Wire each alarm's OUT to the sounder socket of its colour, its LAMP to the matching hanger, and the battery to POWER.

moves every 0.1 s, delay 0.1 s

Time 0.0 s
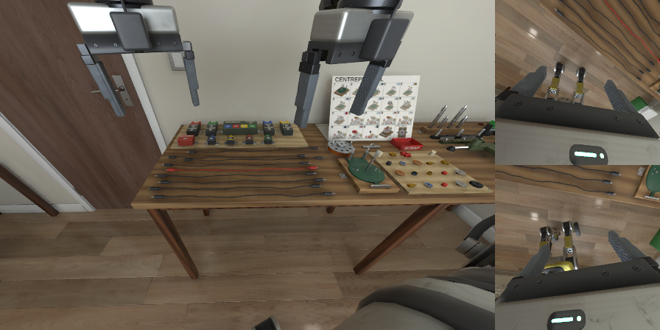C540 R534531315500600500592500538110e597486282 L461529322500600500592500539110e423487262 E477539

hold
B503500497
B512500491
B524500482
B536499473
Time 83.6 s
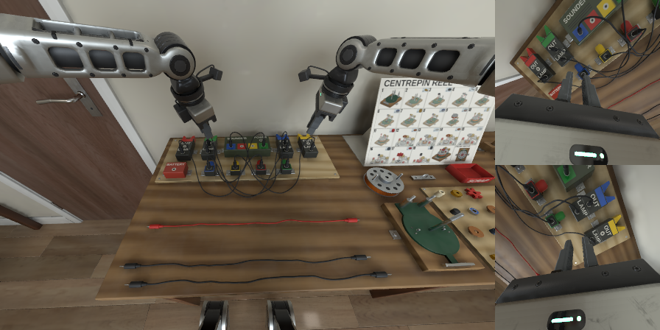C547 R550579358489599512525492596018e596517292 L468575349502597523557518420018e409511295 E500547

R513499452495494476500 L470496455488511523500
R513505446495494476500 L469502450488512523500e499487494
R512511443495495476500 L468509447488512523500e500489495
R511516442495495477500 L469515446489510522500
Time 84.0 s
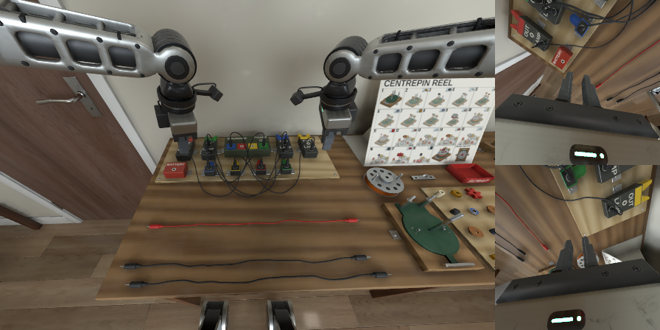C547 R556579337523597506514491599018e597508288 L455574329473596509536519409018e409504292 E500547

R510521442495495479500 L471520447489510521500
R510524443495496480500e487500509 L473524448490509519500
R509526444496496481500e480503514 L476527448490509518500
R508526445496496482500e475510518 L479530449491509518500
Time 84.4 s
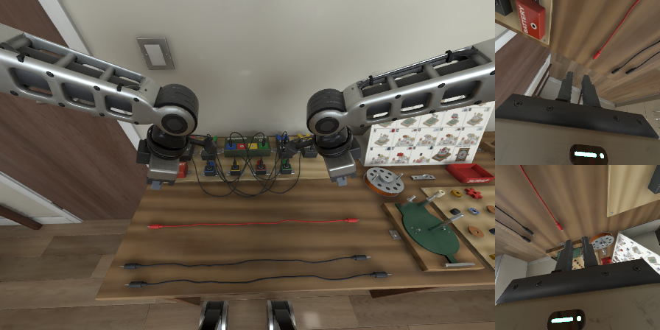C547 R560587312552586503505494600018e593506290 L443583307447585502518514403018e409504292 E500547

R507527447496496482500e467518523 L482532450491509517500
R507528449496496482500 L485533451491508516500
R505527452497497485500 L488533455492507514500
R504525459498498491500 L493531461495504509500
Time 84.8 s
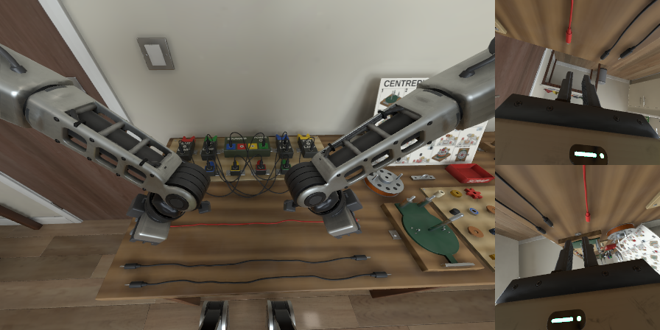C547 R563599290572569503498499600018e580513299 L436597286428569500503503400018e419512300 E500547

R503521468499499495500 L497526469497502505500
R501515477 L499520477e516521507
R500509486 L500513486e511513503
R500504493 L500506494
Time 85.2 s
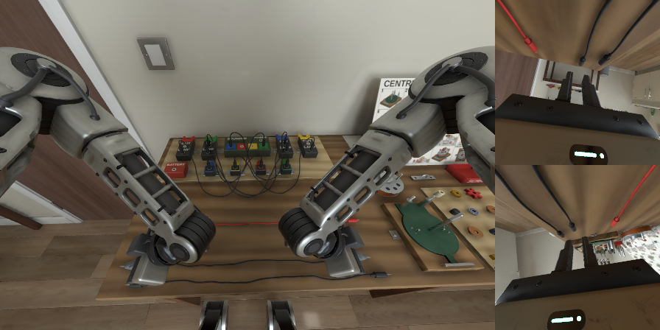C547 R564607277577564503496500600018e570526304 L434607274423564500499500400018e429526305 E500547

hold
L500500500
hold
R501503501 L499502500500499500500
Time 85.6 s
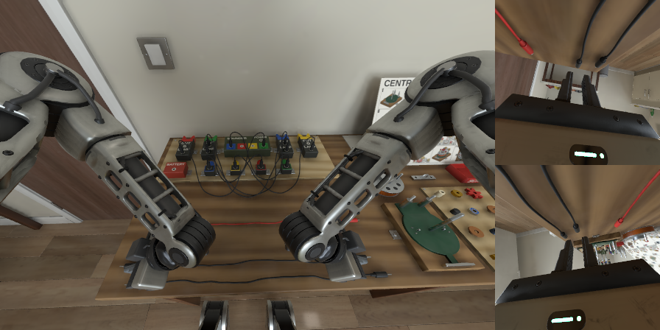C547 R564607276577564503496500600018e570527304 L434607273423564500499500400018e430527305 E500547

R505509502499501500500 L494508500500497499500
R509513502499502500500 L490513501500497499500
R510515501 L489515501500498500500
R510514500 L491514500
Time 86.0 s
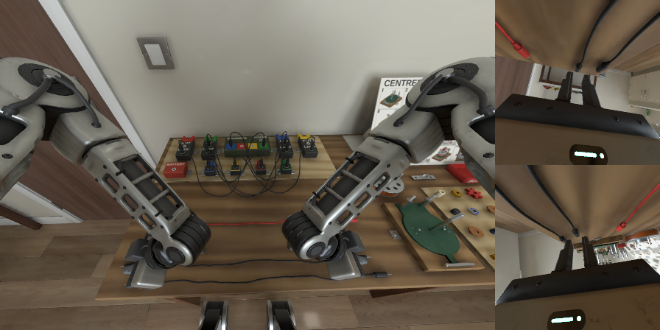C547 R567611277577564501498501600018e572529304 L431611273424565498503500400018e428529305 E500547

R508511500 L493511499e494510499
R505507500e503503500 L495507499e492510498
Re499501501 L498503500
hold
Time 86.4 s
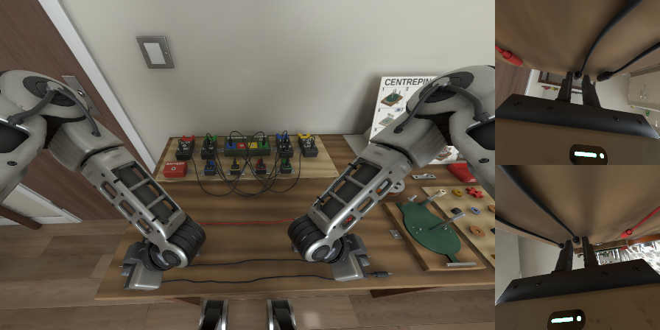C547 R570614277577564501498501600018e573531304 L429614273423564497503500400018e425532304 E500547

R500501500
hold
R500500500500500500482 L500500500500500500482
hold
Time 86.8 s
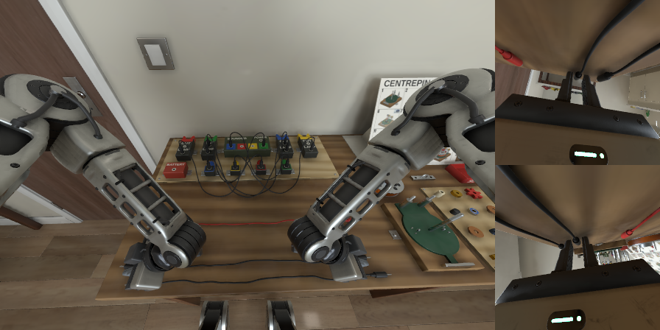C547 R570616277577564501498501600018e573532304 L429616273423564497503500400018e425533304 E500547

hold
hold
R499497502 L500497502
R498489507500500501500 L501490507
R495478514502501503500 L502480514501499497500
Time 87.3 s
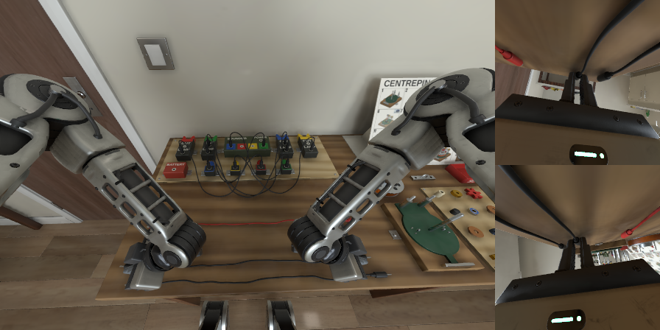C547 R570616277577564501498501600010e573531304 L429616273423564497503500400010e425533304 E500547

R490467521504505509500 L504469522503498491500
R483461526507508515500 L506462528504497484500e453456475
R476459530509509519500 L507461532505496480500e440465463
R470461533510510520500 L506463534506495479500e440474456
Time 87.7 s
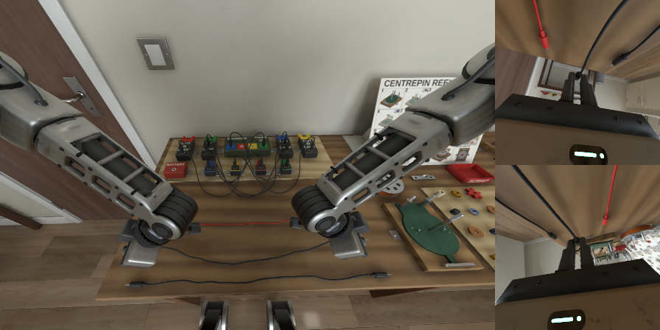C547 R565603285568573500505495600010e582517299 L430603282432574498506502400012e413518299 E500547

R464465535510511521500 L506467536506495478500e450482455
R459470536510511522500 L506472537506495477500e458491457
R455476536511511523500 L506477539506495476500e466500462
R452481536511511523500 L506482539506494476500e472507468
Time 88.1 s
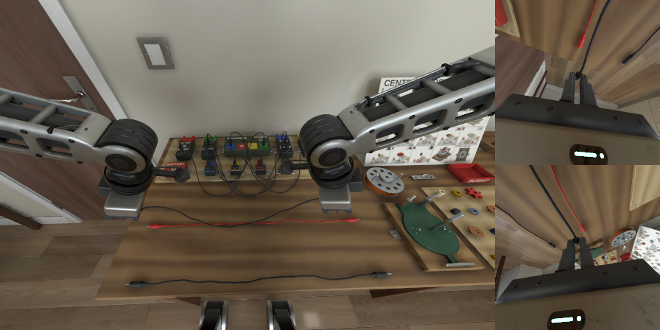C547 R550587300542590504524485596010e591505291 L433589297460592501515507401010e391510281 E500547

R450485538511511523500 L505485540507494476500e479511474
R450489539511511523500 L504488541507495477500e484512480
R450492540511511523500 L504492543507495476500e488512485
R451494542511511523500 L504494545506495476500e492512491
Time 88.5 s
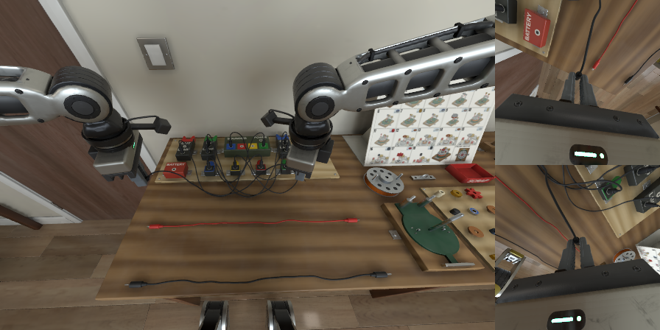C547 R532581314516598513542481589010e590505292 L435583312490599506525509404010e381514269 E500547

R452496544511511523500 L503495549507495476500e496512497
R455498547511511523500 L503497551507494477500e499512503
R460499550511511523500 L503498555507494476500e503512510
R464500553511511523500 L503499558506495476500
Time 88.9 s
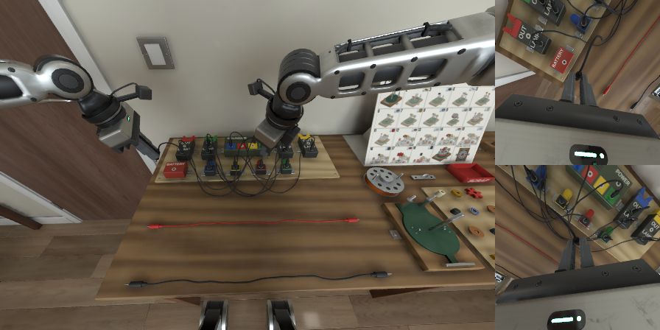C547 R512577333487595529562485577010e585510296 L437580332524596516535507406010e379519268 E500547

R470501555511511523500e491521509 L502500561506495477500
R477502553509509519500 L502500559505496481500
R486502546505505511500 L501500552504497489500
R492502537503502504500 L501501542
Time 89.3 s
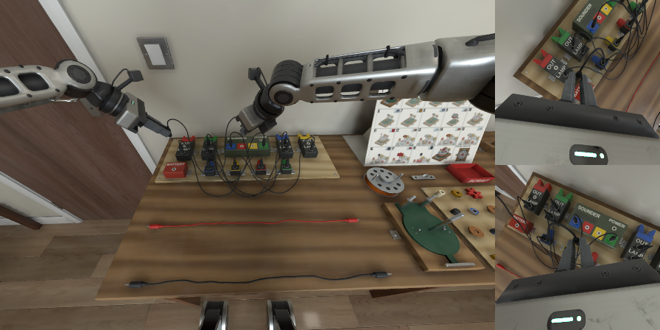C547 R497577358462579548577499564010e581518300 L438579360555579527544501410010e384526277 E500547

R496502526 L502501529500500499500
R498502516 L502501518e517500517
R500501508500500500500
hold
